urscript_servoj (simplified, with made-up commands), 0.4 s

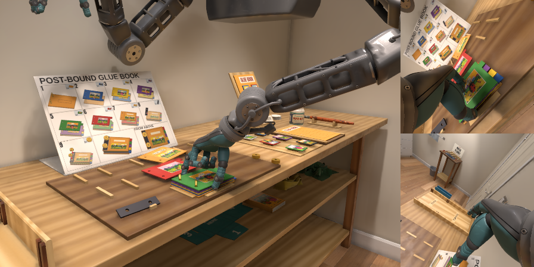R joints 33 23 -14 126 23 -114 26, 506 -214 432, 0 0 -100, 100 0 0, 96, tips 15 -12 123, 21 106 124, 4 106 125, -13 107 122. L joints 24 50 -77 107 50 -28 -49, 338 99 29, 33 -2 -95, 11 99 2, 54, tips 15 -10 124, 21 -42 64, 4 -116 124, -10 -41 66. Torso joints 593. Base. Camera 883 596 333, -71 -67 -24, -69 73 0
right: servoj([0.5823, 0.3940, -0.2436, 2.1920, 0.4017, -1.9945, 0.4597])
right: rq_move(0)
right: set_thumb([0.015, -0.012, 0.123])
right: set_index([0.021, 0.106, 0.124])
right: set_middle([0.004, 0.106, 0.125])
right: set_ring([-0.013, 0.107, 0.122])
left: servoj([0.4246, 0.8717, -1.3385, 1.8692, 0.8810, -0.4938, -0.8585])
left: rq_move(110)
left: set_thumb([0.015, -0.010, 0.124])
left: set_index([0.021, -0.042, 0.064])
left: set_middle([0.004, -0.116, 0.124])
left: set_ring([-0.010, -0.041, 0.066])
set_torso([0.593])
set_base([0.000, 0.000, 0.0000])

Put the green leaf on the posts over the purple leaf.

left: rq_move(86)
left: set_thumb([0.013, -0.004, 0.124])
left: set_index([0.021, -0.041, 0.064])
left: set_middle([0.004, -0.124, 0.122])
left: set_ring([-0.010, -0.040, 0.067])
